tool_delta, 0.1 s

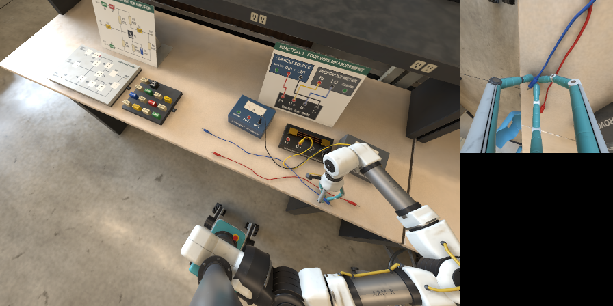R 425 837 104, 23 93 -29, 73 3 69, 12, tips 0 -14 200, 8 6 198, -11 7 199. Base. Camera 850, 0 93 36, 100 0 0

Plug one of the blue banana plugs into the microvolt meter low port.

R500501503500500500489t500520492i483488492m521488490
